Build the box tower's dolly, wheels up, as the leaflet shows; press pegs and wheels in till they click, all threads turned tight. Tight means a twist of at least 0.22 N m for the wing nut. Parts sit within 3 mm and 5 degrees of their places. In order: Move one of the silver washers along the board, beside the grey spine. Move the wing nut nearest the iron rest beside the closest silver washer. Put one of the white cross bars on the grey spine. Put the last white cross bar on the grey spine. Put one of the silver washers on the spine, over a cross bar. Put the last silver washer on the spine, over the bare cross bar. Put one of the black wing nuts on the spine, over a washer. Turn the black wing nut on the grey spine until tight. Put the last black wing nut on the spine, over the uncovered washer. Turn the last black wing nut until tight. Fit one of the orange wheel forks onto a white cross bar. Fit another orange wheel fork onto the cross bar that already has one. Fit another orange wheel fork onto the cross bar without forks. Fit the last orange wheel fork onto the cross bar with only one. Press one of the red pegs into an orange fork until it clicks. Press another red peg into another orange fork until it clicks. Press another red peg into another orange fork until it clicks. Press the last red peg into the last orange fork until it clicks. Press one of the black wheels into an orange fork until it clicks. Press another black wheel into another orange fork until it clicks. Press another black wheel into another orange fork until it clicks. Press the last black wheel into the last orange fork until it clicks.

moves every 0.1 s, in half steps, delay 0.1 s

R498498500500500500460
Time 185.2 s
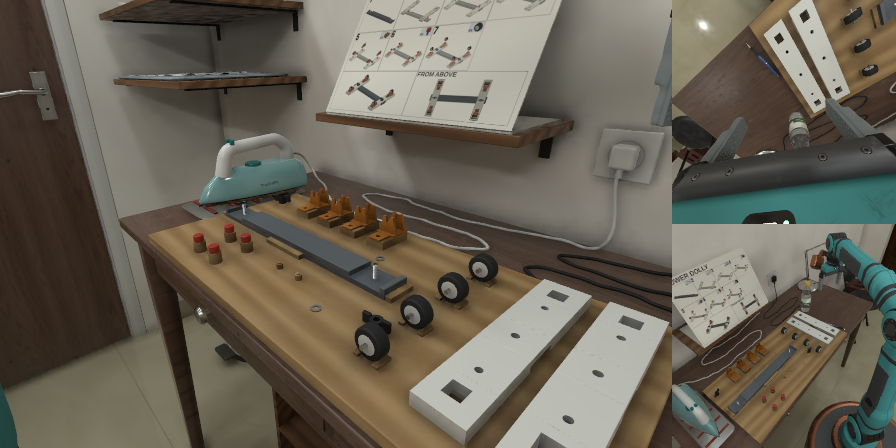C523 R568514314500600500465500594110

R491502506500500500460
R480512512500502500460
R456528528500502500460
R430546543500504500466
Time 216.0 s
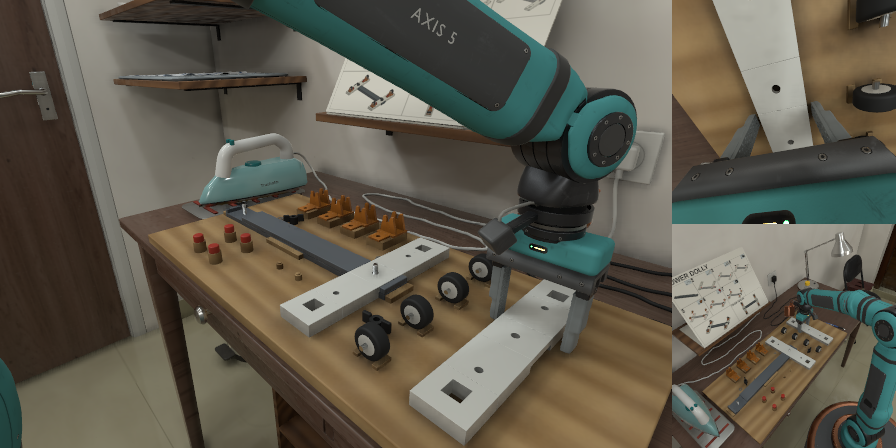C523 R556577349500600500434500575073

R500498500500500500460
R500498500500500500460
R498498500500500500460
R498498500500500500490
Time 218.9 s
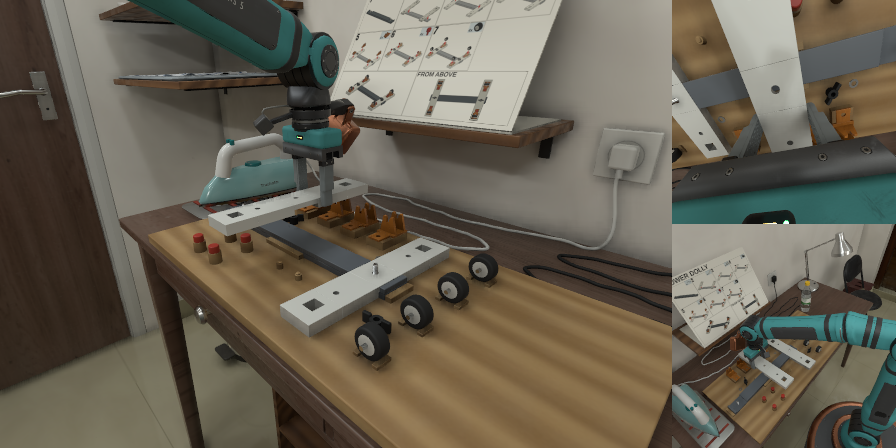C523 R485559426500600499434501575059

R392492612
R396494612
R399496607502498500500
R411514593
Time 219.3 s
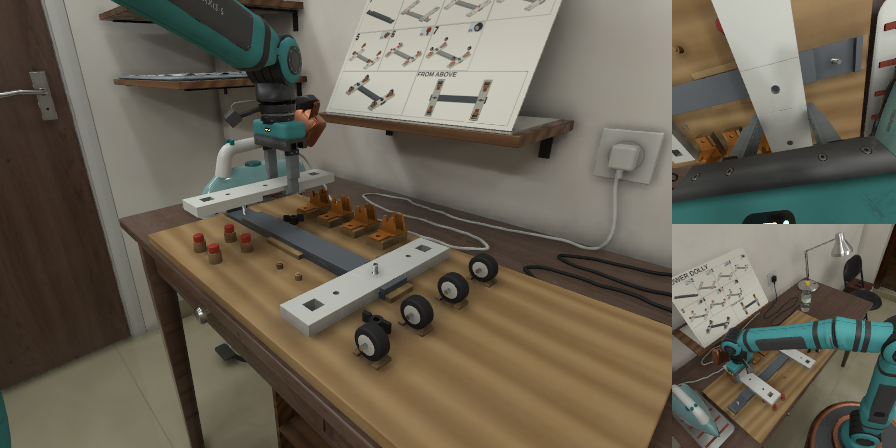C523 R468558444500600499434501575059

R428538575
R450556551
R471560529500500502500
R486550513
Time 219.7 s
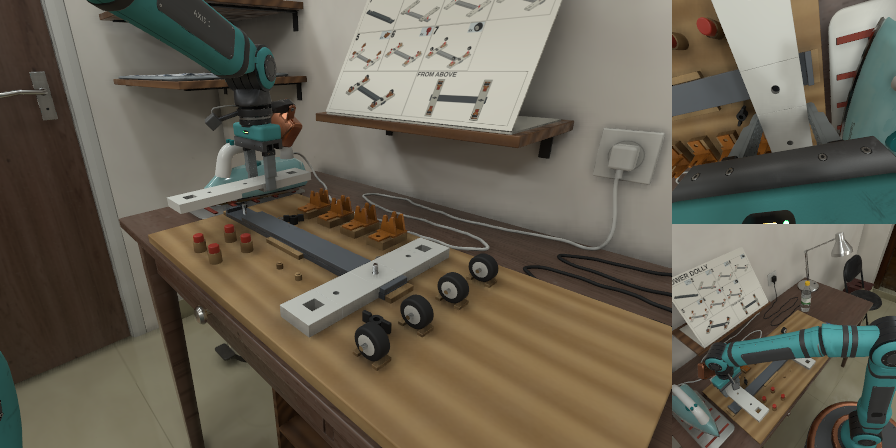C523 R458563455501600500433501574059

R494532501
R498516498
hold
hold
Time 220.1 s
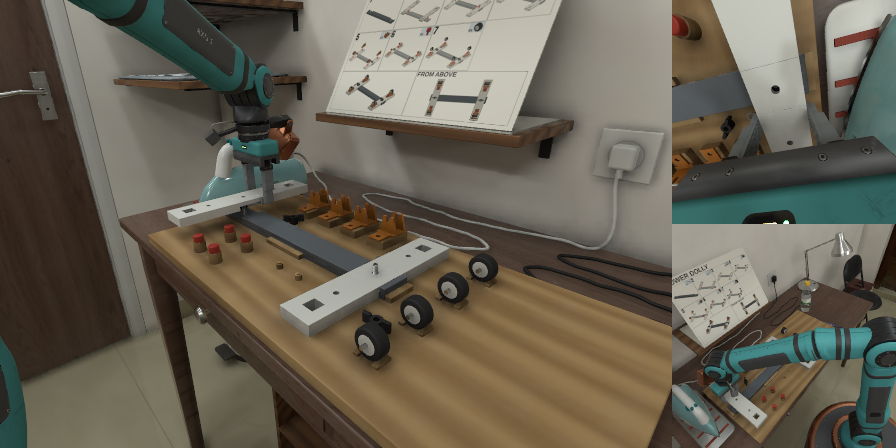C523 R457570456500600500433500574059

hold
hold
R500498498
R498500498
R497504496
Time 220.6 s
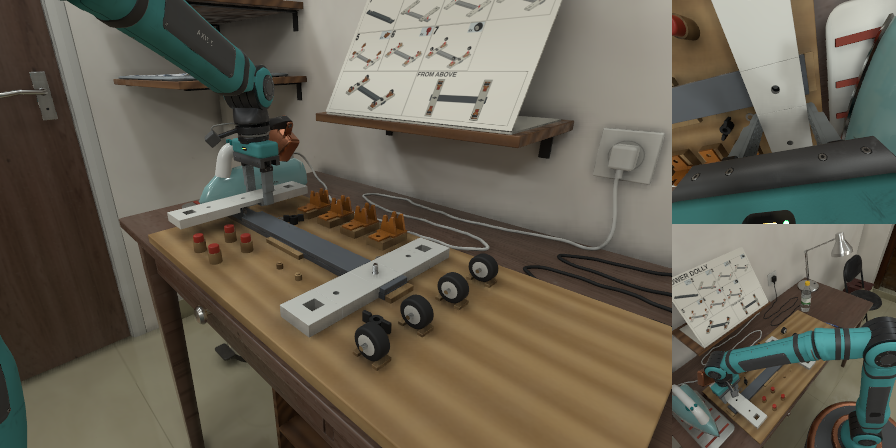C523 R457571456500600500433500574059

R497508496
R497510496
R500510498
R500510498
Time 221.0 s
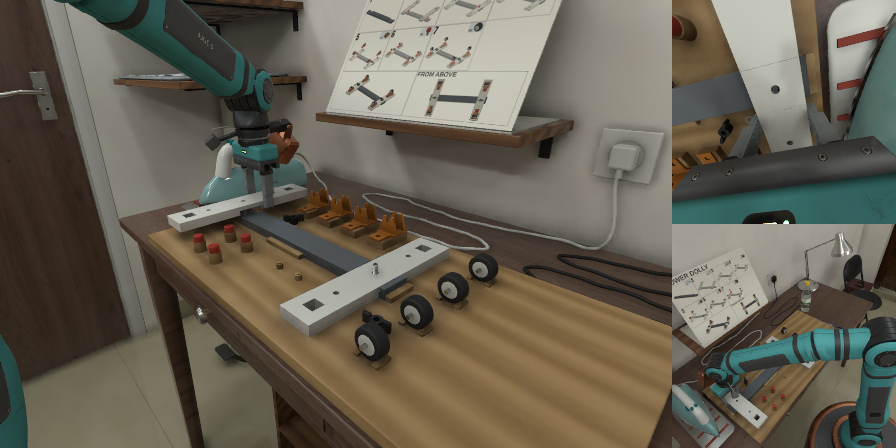C523 R456572456500600500433500574059

R500510498
R500508498
R500506498
R500504500
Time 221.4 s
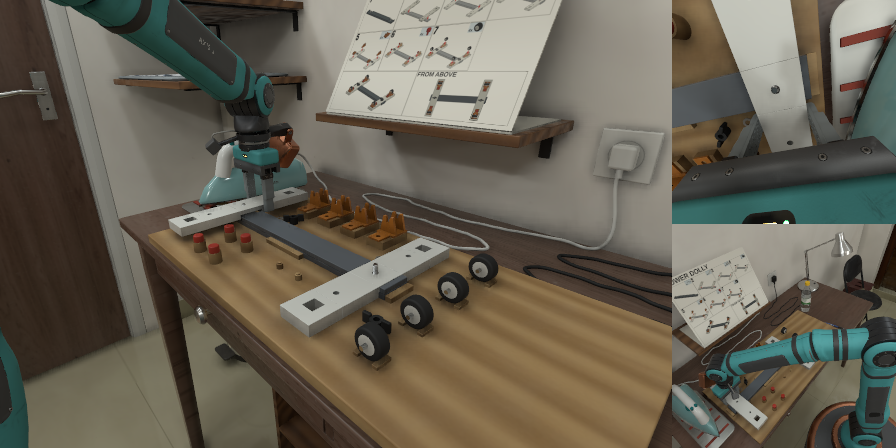C523 R457574456500600500433500574059

R498502498
hold
hold
R497500496
R499500496
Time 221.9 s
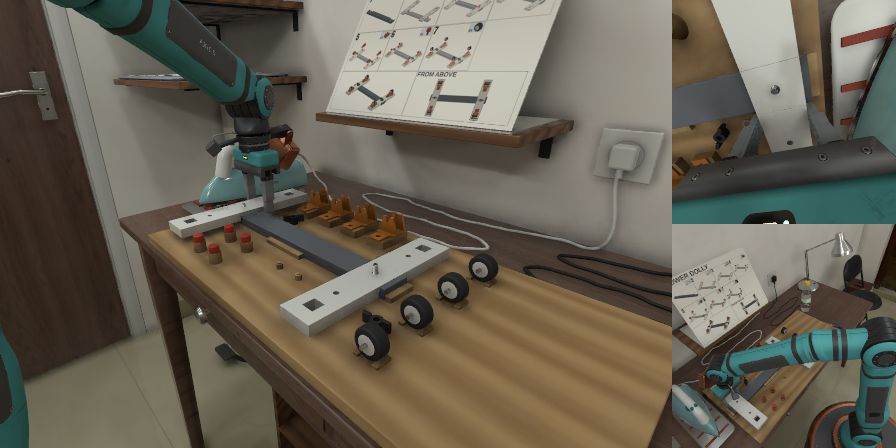C523 R456575456500600500433500574059

hold
R501502496
R500504498
R500508498
R500510498
R500496498500500500500
hold
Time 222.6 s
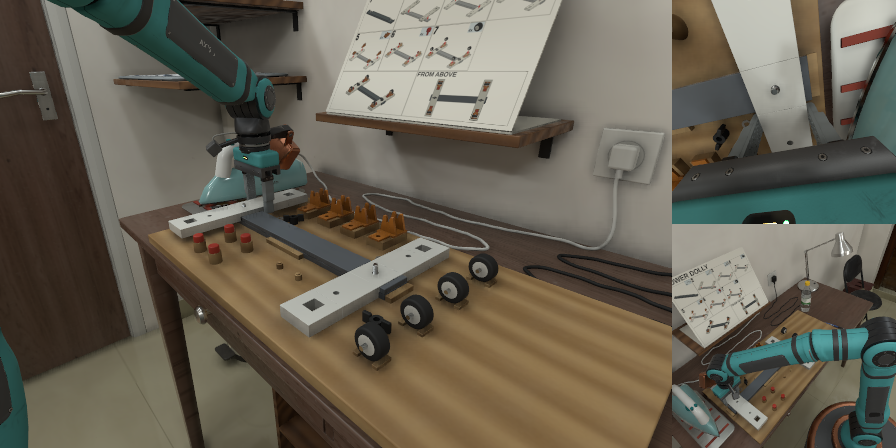C523 R456575456499600501433499574059

hold
hold
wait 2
R499496496498500498500
hold
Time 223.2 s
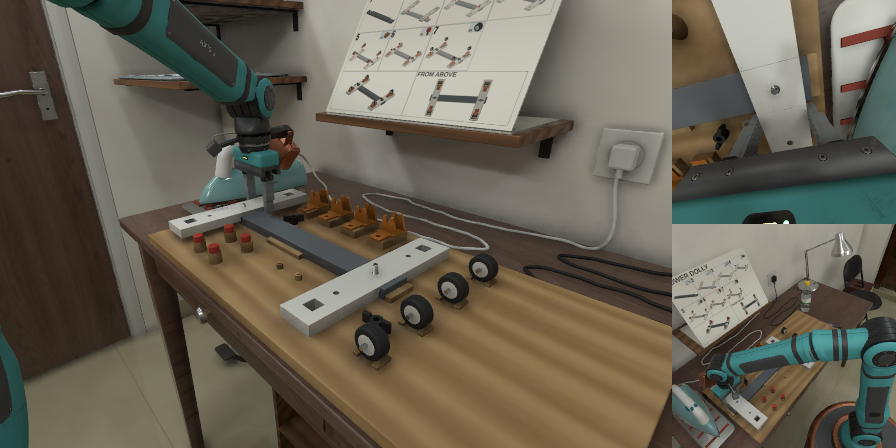C523 R456575456499600501433499574059

R499494496498500498500
R500496498498500498500
R500500498
R500506498
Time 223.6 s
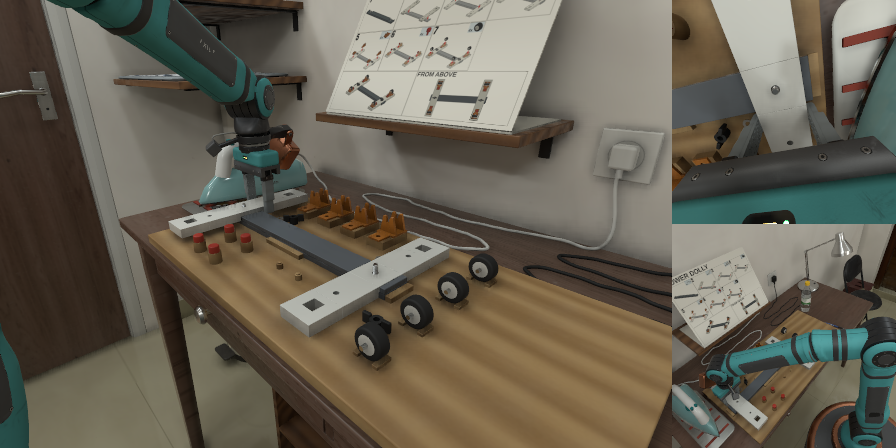C523 R457575456500600500433501574059

R498508498
R497508496
R497506496
hold
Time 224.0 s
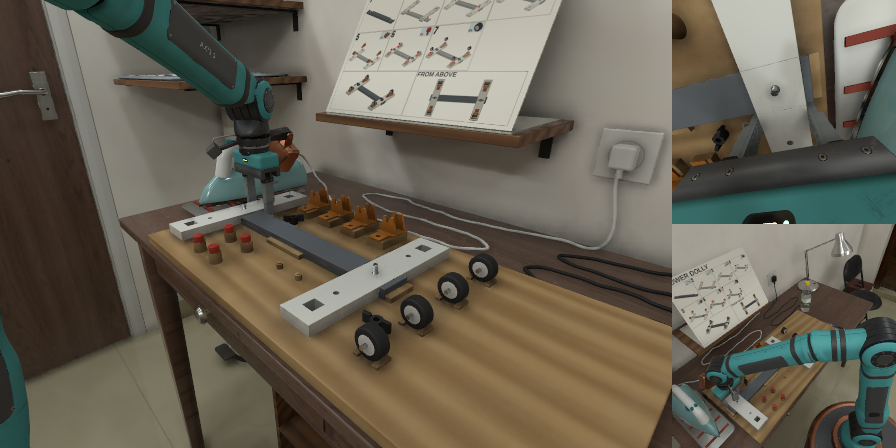C523 R457576456501600499433501574059

R500500498
hold
hold
R500500498500500500517
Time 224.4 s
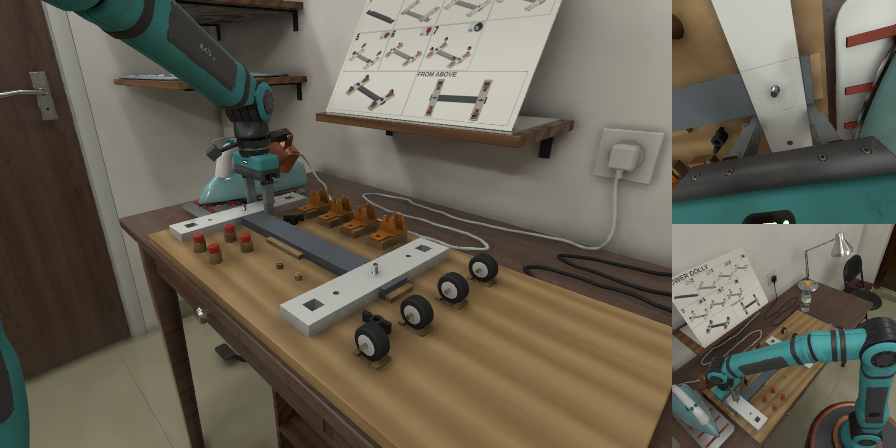C523 R457577456501600499433501574059

hold
hold
hold
R500488498
R498476498
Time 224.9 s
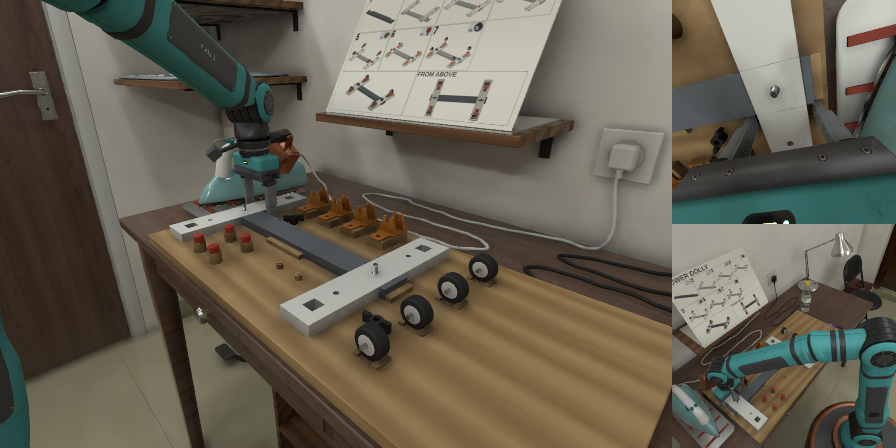C523 R457577456501600499433501574076

R501456496
R508436490
R525436477500500500460
R544456464500500500460
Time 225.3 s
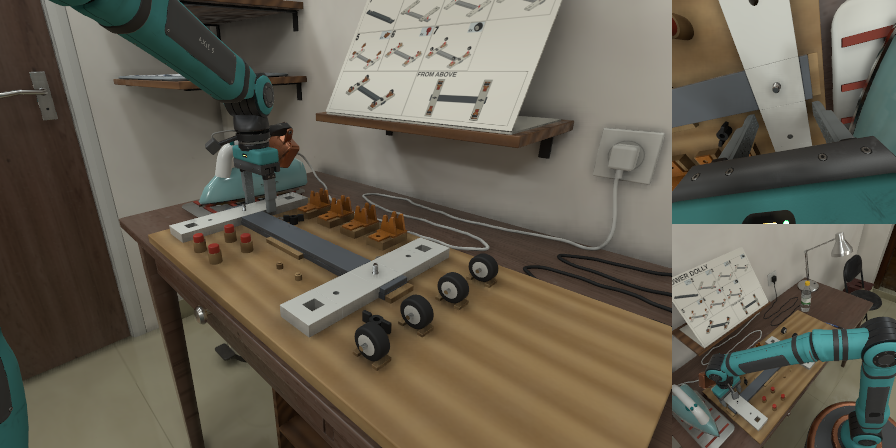C523 R457573456501600499433501574076

R555484452500500500468
R557508452
R548522459
R530530473
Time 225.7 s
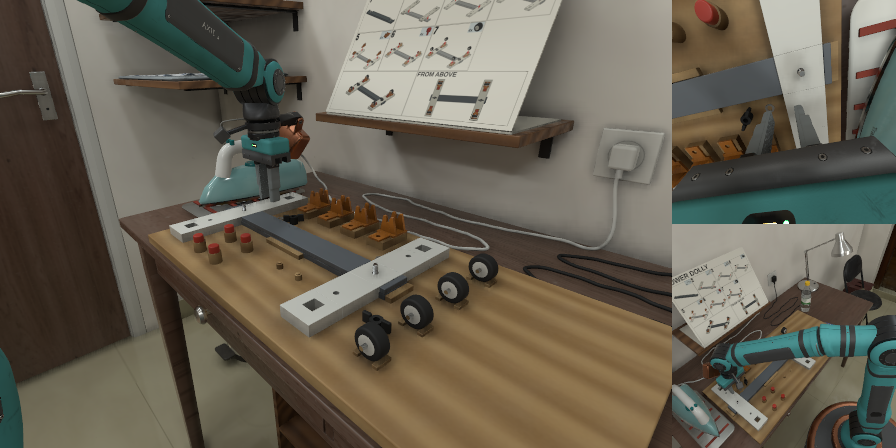C523 R465569449500600499433501574030

R516528485
R505522491
R501512496
hold
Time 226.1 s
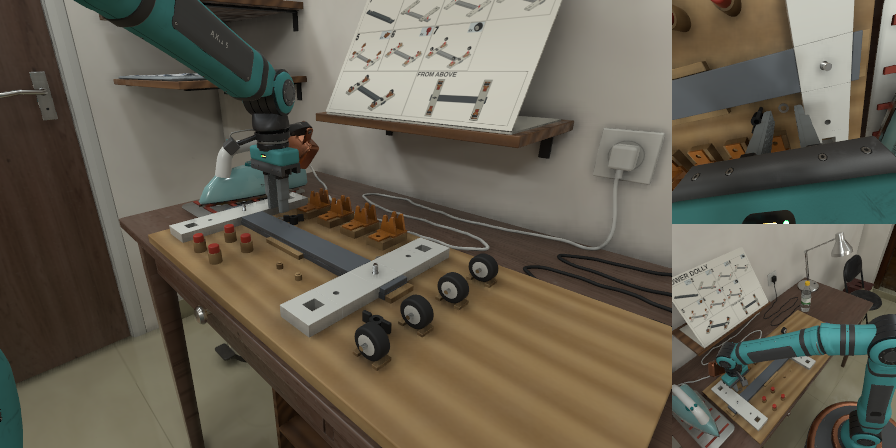C523 R468573447501600499433501574030

hold
hold
R500506498
R500514498
R500520498
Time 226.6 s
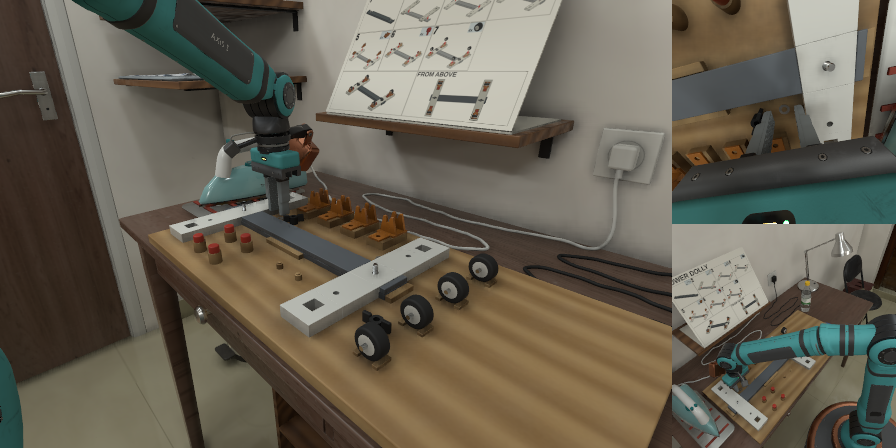C523 R468574447501600499433501574030

R500520498
R500514498
R500510498
hold
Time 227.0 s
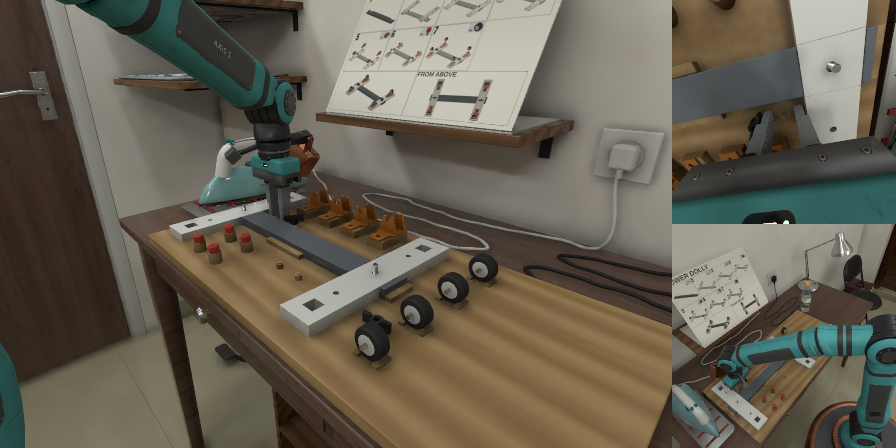C523 R468577447501600499433501574030

R498500498502500502470
hold
R499500496500500500500
R499500496
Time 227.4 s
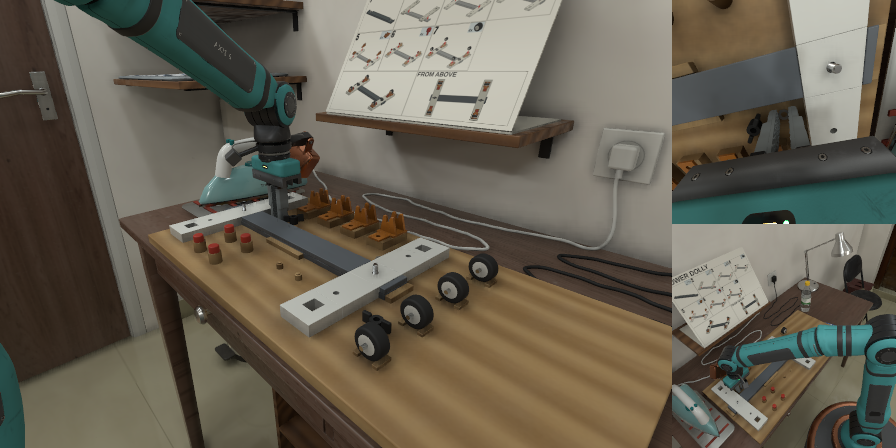C523 R468578447500600500433500574014

R499498496
R498484498
R494466499500504500500
R480450501500516500500
R462442503500530500500
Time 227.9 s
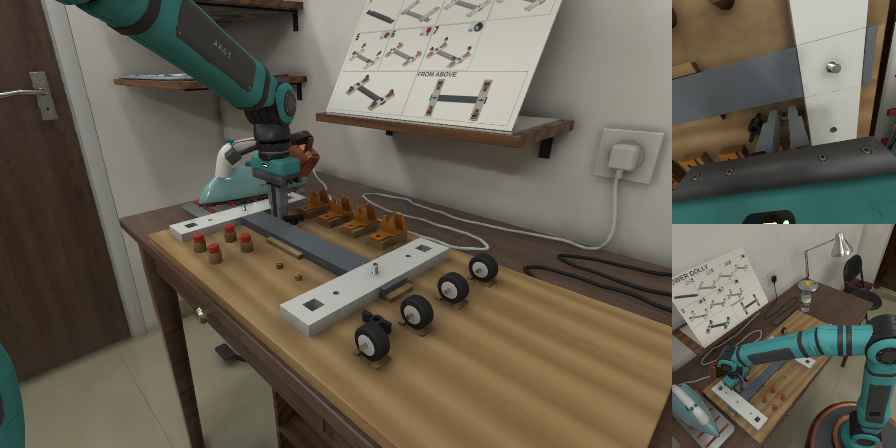C523 R468576447500600499433501574014

R436446507500550500500
R416452508500564500500
R412460509502566500500
R420472508502560500500
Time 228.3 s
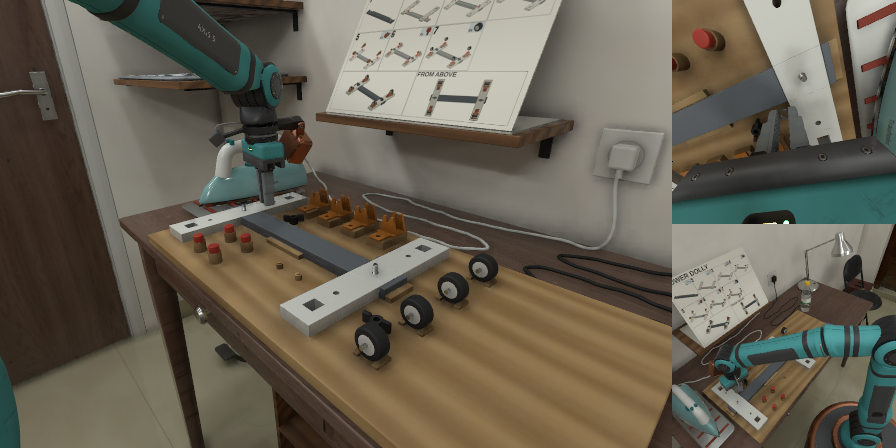C523 R460568448500600499451501587014

R442492506500544500500
R464512502500528502500
R482518501
R492516499
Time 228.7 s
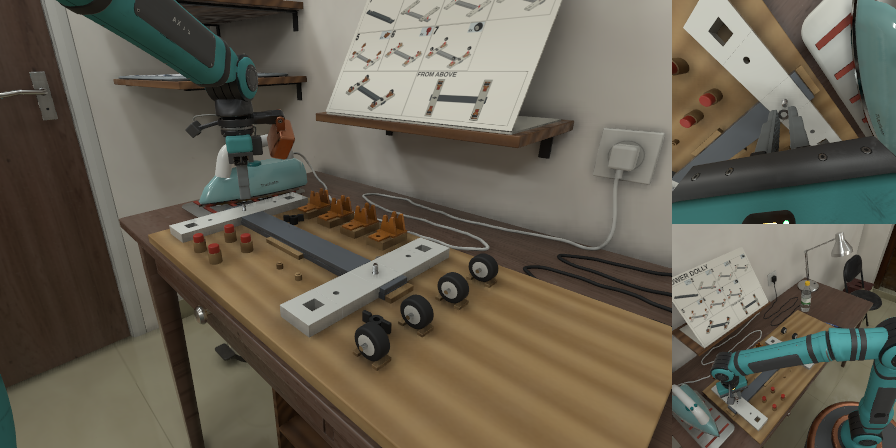C523 R450567449500600500477501597014

R496508499
hold
hold
hold
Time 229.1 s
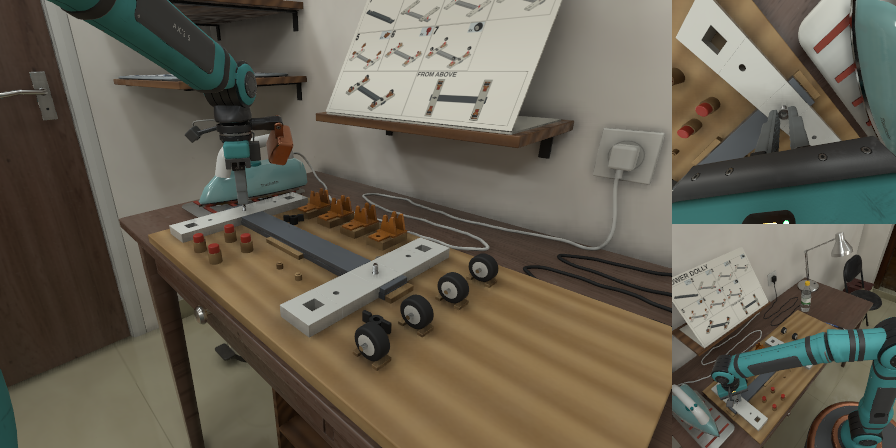C523 R449569449500600500479500598014

R500498498
R500500498
R500504498
R500508498
R500510498
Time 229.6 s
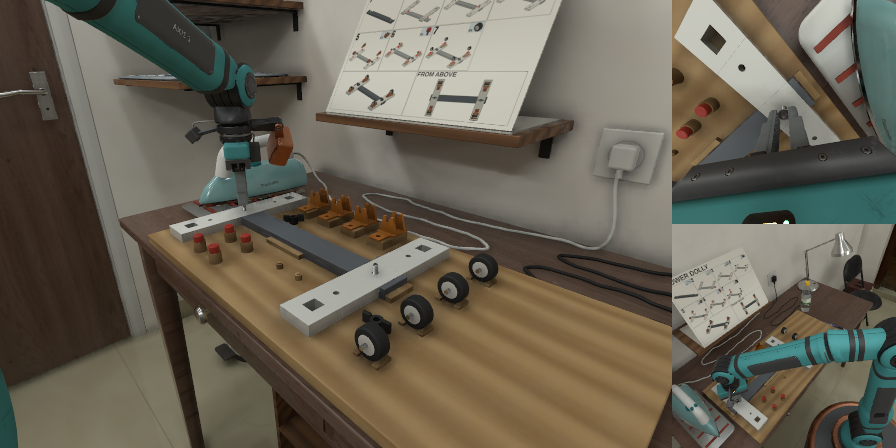C523 R449569449500600500479500598014

R500510498
R500510498
R500510498
R498512498
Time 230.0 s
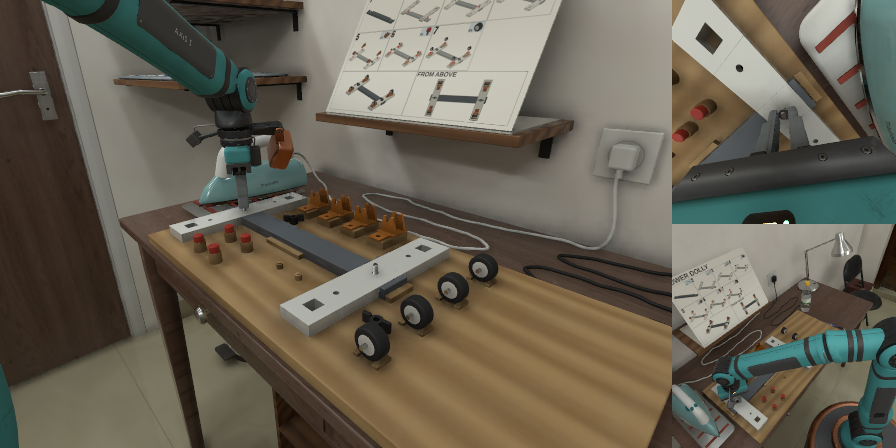C523 R449571449500600500479500598014

R497510496
R497508496
hold
R500500498
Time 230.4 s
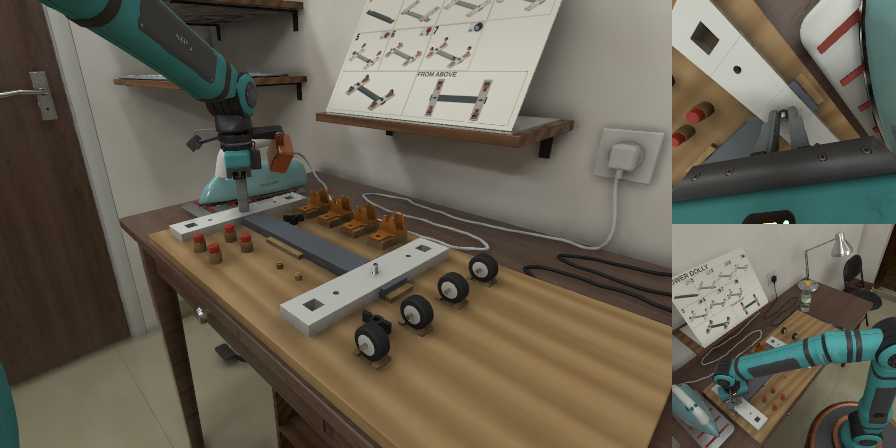C523 R449573449500600500479500598014

hold
hold
R500498498500502500511
hold
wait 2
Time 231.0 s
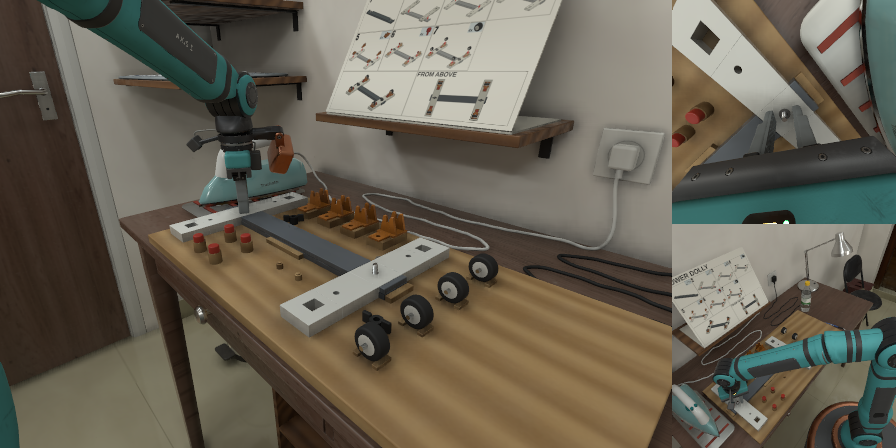C523 R449573449500600500479500598025

R500490498
R500476498
R508460490500504498505
R523448480500510498500
R544452464500520500500
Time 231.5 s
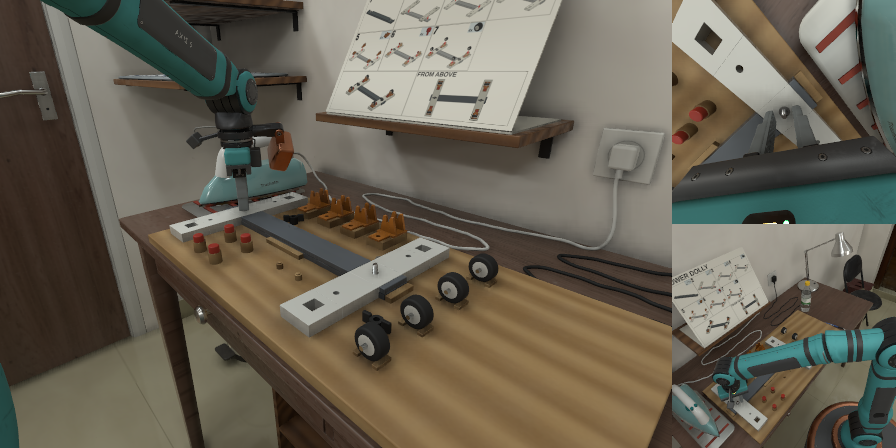C523 R450570449500600500480500598030

R566468448500530500500
R584484435500538500500
R596496424500542500500
R604502419500546500500
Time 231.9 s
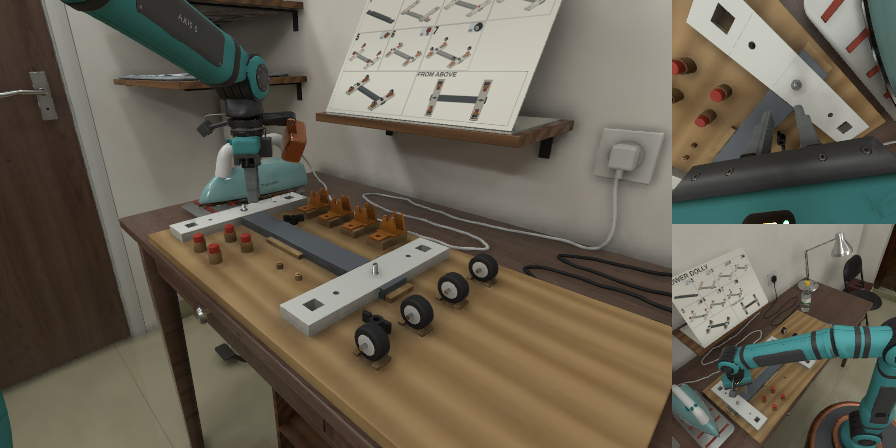C523 R458565443500600500493500600030

R607504416500548498500
R609504416500548498500
R609506414500548498500
R609506414500548498500
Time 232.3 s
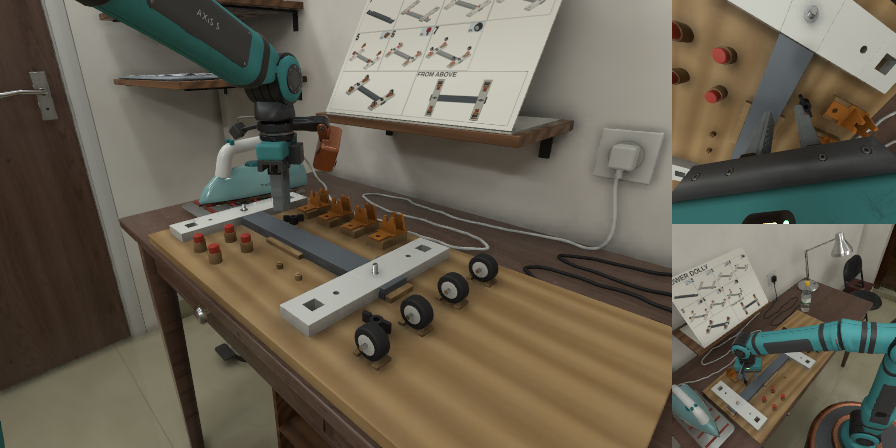C523 R474566430499600500518500598030

R609506414500550498500
R609506414500550498500
R609506414500550498500
R609506414500548498500
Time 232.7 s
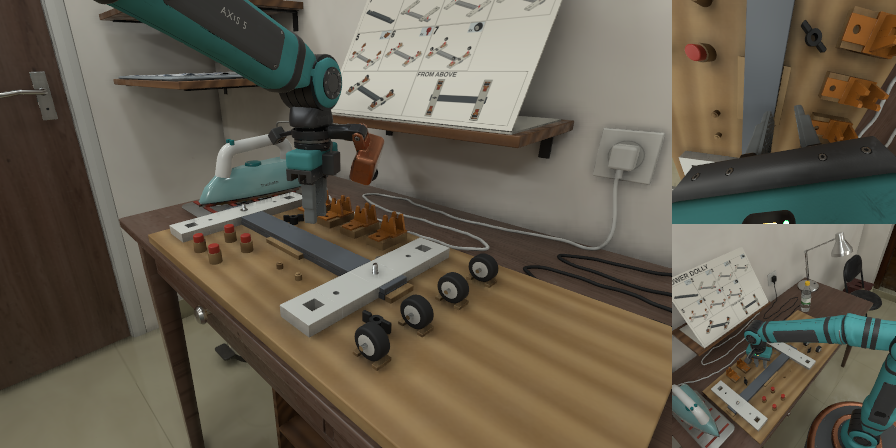C523 R491567418500600500543500590030

R609504416500548498500
R602506421500544498500
R588508432498538498500
R564514448498530498500
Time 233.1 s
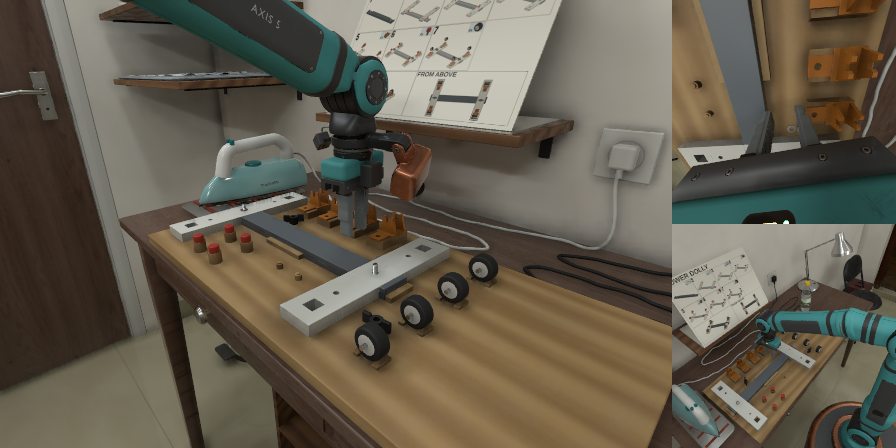C523 R510569404500600501567500575030

R539522469
R520526484
R509522492500504500500
hold
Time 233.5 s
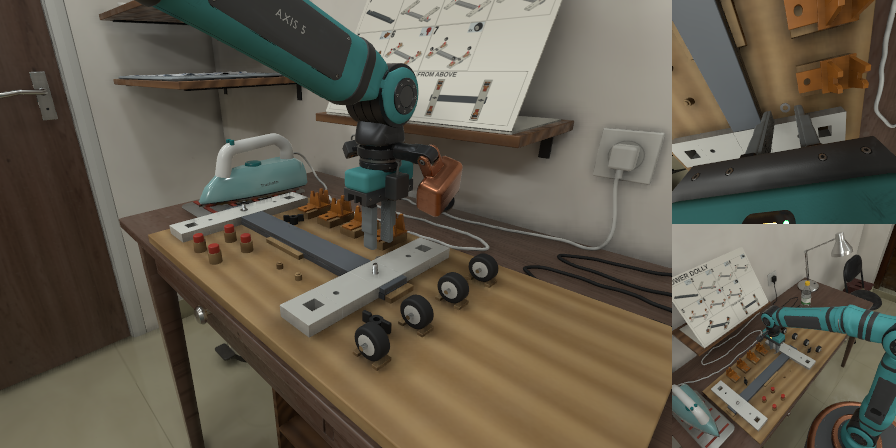C523 R516572399500600500574500567030

hold
R500500498
hold
hold
R500506498
